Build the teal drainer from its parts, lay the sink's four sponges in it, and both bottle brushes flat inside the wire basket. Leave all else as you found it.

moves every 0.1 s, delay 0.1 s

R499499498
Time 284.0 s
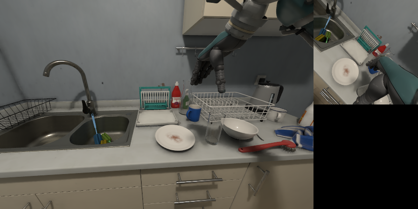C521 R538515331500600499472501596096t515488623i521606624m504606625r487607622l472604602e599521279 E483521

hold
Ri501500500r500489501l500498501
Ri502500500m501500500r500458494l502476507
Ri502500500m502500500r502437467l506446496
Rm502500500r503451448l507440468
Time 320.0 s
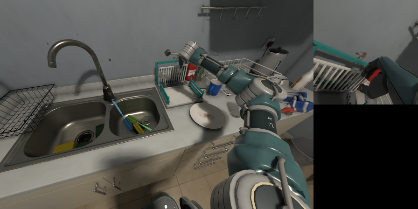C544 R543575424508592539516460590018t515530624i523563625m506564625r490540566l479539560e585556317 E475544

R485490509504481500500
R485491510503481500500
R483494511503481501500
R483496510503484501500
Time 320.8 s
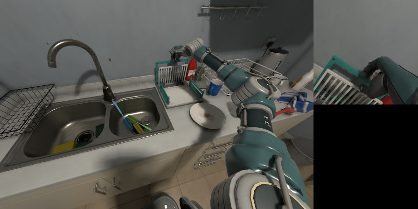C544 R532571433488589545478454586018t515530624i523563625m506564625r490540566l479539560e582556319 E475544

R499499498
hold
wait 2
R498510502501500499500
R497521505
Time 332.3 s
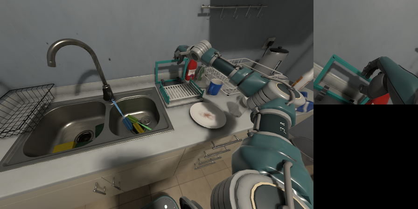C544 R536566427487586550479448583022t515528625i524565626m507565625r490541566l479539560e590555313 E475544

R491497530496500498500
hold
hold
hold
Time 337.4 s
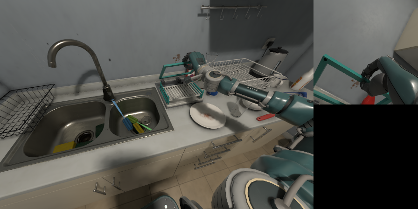C544 R542562397478550583488414549006t515536624i524557626m507558625r490543556l478542551e611555285 E475544

hold
hold
hold
hold
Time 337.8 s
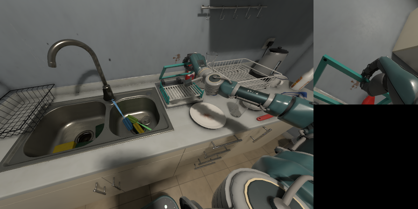C544 R542562396477549584488413547006t515536624i524557626m507558625r490543556l478542551e612555283 E475544

hold
R500499499
hold
hold
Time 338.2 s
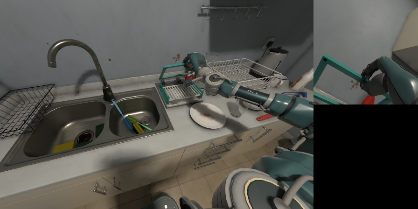C544 R543562396477549584488413547006t515536624i524557626m507558625r490543556l478542551e612555283 E475544

hold
R501504493503499502500
R503510487505498504500
R505515481
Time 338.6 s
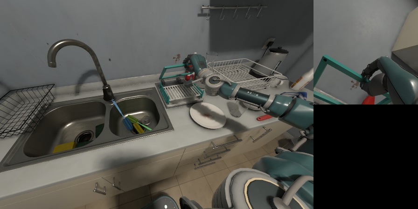C544 R543564395475546585490411545006t515536624i524557626m507558625r490543556l478542551e613555282 E475544

R505516479
R504516480
R503515483
R503515486t503518494i498491496m499494498
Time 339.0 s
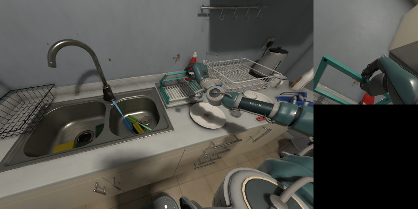C544 R545570388474544586491410543006t515536624i524557626m507557625r490543556l478542551e615554277 E475544

R502516487
R502517488
R502518488
R502519489e502502497
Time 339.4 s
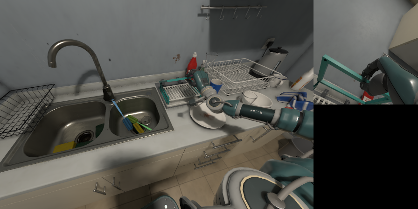C544 R546577383474544586491410543005t515536625i524555625m506556624r490543556l478542551e615554274 E475544

R502520490e501503498
R502524490t503519493i499494498m500496499
R501528490
R501525491
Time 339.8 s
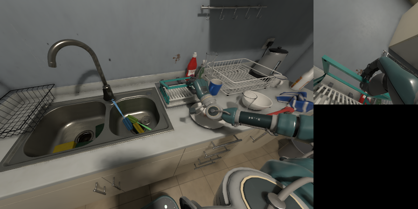C544 R547587379474544586491410543005t515535625i524555625m506556624r490543556l478542551e616554274 E475544

R501518492
R501511494
R500507494
hold
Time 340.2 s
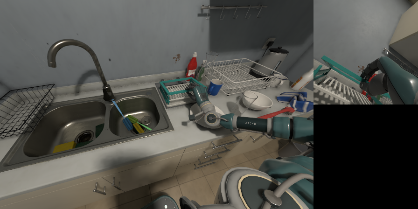C544 R548594376474544586491410543006t515535625i524555625m507556625r490543556l478542551e615555275 E475544

hold
hold
R500500498
R501502497
R501504497
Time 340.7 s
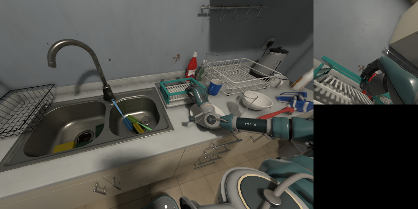C544 R548595376474544586491410543006t515535625i524555625m507556625r490543556l478542551e615555276 E475544

R501504497
R501505497
R501505497
R500505498
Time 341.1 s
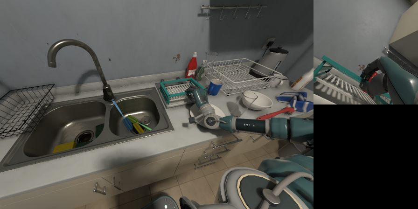C544 R548597375474543586491410543006t516535625i524556625m507556625r490543556l478542551e615555277 E475544

R500505498
R500506498
R500506498
R500504498
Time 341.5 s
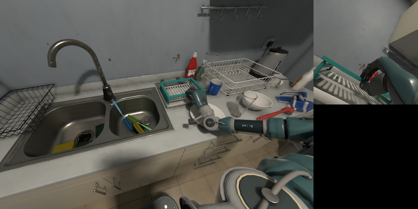C544 R549600375474543586491410543007t516535625i524556625m507556625r490543556l478542551e614555278 E475544

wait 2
Rt501519493m499497499
Rt501509497i499497499m500498499
Rt500499500i500501500m501500500
Rm500501500
R500499498t500499500i500502500m500502500
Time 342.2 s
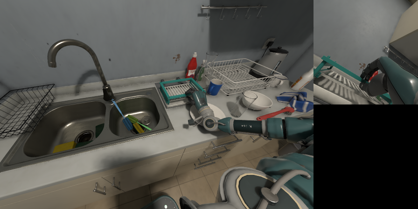C544 R549601375474543586491410543009t515533625i524556625m507557625r490543556l478542551e614556279 E475544

Rt500498500i500502500m500502500
R500499498t500497500i500503500m500503500
R500499495t500495499i500507500m500506500r500499502l500500502
R501499491i500506500r500498506l501498505
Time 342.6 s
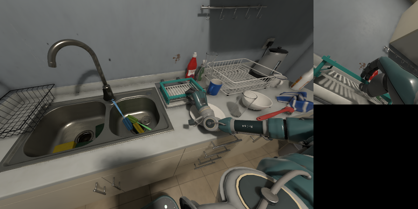C544 R549601375474544586491410543014t515531625i524559625m507560625r490543556l478542551e614555278 E475544

R502497488t500498499m499503500r500499504l501498506
R502494488r501497504l500499503
R500484492498502499500r501498504l500500502
R494476495496505499500t500497500i500503500m500504500l500500502
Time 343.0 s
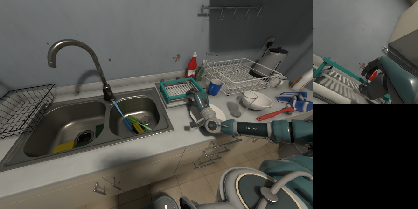C544 R550600372474544586491410543023t515528624i524565625m506565625r490541561l478540556e615554275 E475544

R483475494493510499500t500492500i500509500m500509500r500501503l501499503
R472482491490513498500t500487500i500514500m500514500
R464494490488513498500
R463505489487514498500
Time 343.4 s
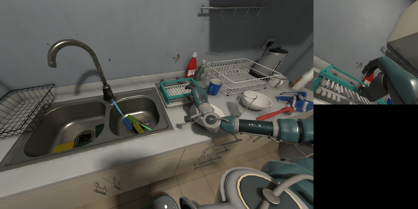C544 R546592369483551584494414551034t515523624i524571625m506571625r491540565l479539559e615554274 E475544

R463510489487514499500
R463510489487514499500
R463510489488514500500e459513558
R464510489488514500500e452509556
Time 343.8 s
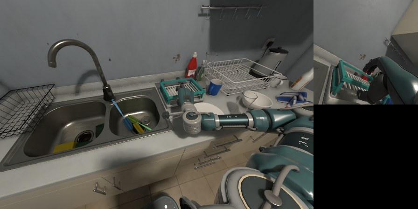C544 R529595364501567574506426567051t515514624i524580625m506580625r491540565l479539559e606560295 E475544

R465509489488515501500e448509551
R467509489488514502500e448509542
R475506492491510501500e461505528
R485503495495506501500e476501515
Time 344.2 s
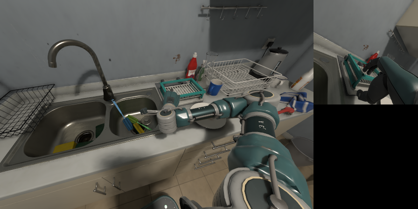C544 R516600360513579559522439576051t515514624i524580625m506580625r491540565l479539559e585564316 E475544

R486503494496503502500e480487513
R484505494496502502500
R490501497497504500500
R496501498498505500500
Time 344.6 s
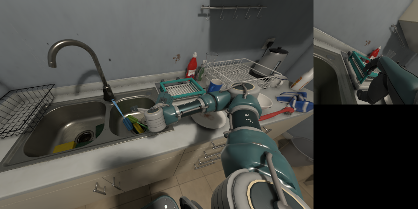C544 R509602358515584553528445579051t515514624i524580625m506580625r491540565l479539559e575562323 E475544

R495499498498505500500
R486503495495506501500e464456511
R474507492491510503500e452461513
R467508490490513504500e448475511
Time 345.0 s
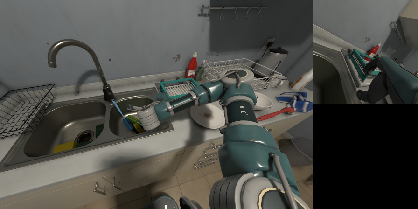C544 R506603357518586548534449579051t515514624i524580625m506580625r491540565l479539559e565549328 E475544

R465510489489514505500e451488508
R466510489489514506500e457490505
R466510488489514507500e459490502
R466511488489514507500e462490500
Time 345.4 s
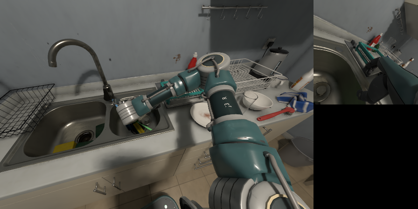C544 R492607353519593531553464577051t515514624i524580625m506580625r491540565l479539559e544541332 E475544

R466511489490514508500e462489497
R469515490490514508500e466492496
R473520491491514508500e474504498
R480526494491514509500e486518502
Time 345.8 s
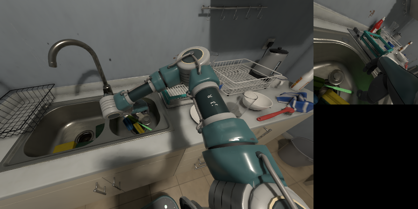C544 R479613348513598514571481568051t515514624i524580625m506580625r491540565l479539559e528537331 E475544

R488532496492514510500e495525504
R495533498494511508500
R498529498496506505500
R499520498
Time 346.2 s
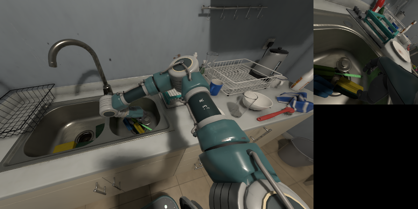C544 R472625346502600501584497554051t515514624i524580625m506580625r491540565l479539559e524545332 E475544

R500509498500501501500
R500501499
hold
hold
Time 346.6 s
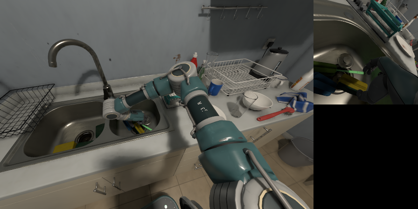C544 R472631346500600500586500552051t515514624i524580625m506580625r491540565l479539559e524549332 E475544

hold
hold
R499500500
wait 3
R500511498500497500500
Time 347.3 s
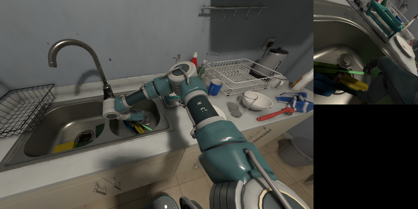C544 R472631346500600500586500552051t515514624i524580625m506580625r491540565l479539559e524549332 E475544

R499522498500494500500
R499529498500492500500
R499527498500493500500
R500524498500493500500e496511500
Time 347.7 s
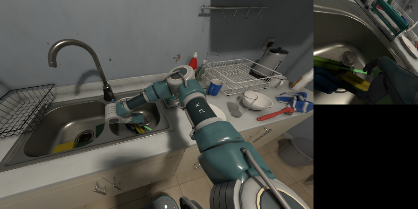C544 R472638346500600500582500558051t515514624i524580625m506580625r491540565l479539559e524553332 E475544

R499520499501493500500t500503500i500497500m500498500
R500515499t500509500i500492500m500492500
R500510498t500512500i500488500m500489500
R500504499500500500500t500511500i500488500m500489500
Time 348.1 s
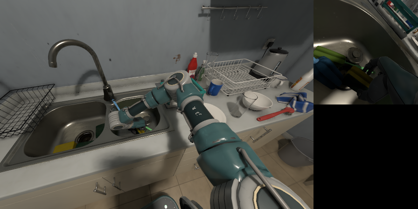C544 R472648346500600500576500565045t515517624i524577625m506577625r491540565l479539559e522557332 E475544

Rt500510500i500490500m500490500
Rt500505500i499494500m500495500
Rt500498500i499495500m500495500
Rt500505499i499495499m500497499
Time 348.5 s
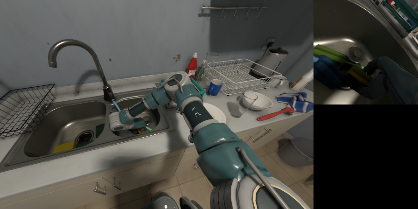C544 R472649346500600500576500565028t515525625i524567626m506567626r491540565l479539559e522558332 E475544

Rt501512497i499493498m500495498r500500498l500500498
Rt501518496i499492497m500494497r500500497
Rl501500497
Rr500500497
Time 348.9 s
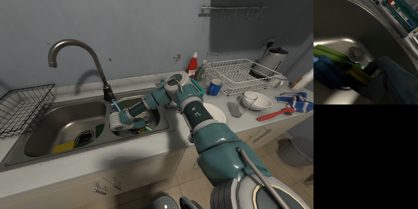C544 R472649346500600500576500565022t515527624i524563625m506565625r491540564l479539558e522558332 E475544

Rr500500497l501501498
R499496499l500500498
R499490499i499494499m500495499r499500497l500500498
R500480499l500500498
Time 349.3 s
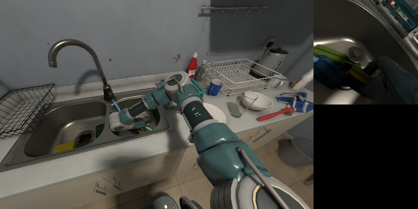C544 R472648346500600500576500565019t515530624i523562625m506564624r491540561l479540555e522558332 E475544

R500471499r500501497l500501498
R500461499501498499500t502511497i499493498m499494498r500501498l500501498e506476500
R499453498502496498500e506470499
R499447498503493497500r500501499l500501499e505466497
